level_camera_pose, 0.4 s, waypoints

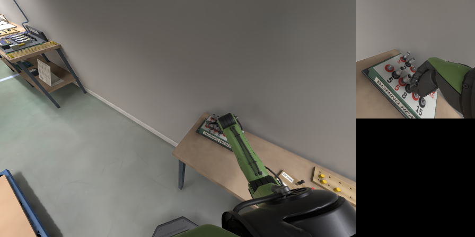R 258 658 496, 9 100 2, 38 -5 92, 4, tips 14 36 124, 24 55 124, 4 55 124, -10 43 56. Base. Head -17 49. Camera 755, 0 75 66, 100 0 0
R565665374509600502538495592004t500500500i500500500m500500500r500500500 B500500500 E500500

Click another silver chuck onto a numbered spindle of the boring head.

R565663376509600502539494592000t504533484i497488495m501488494 E501500
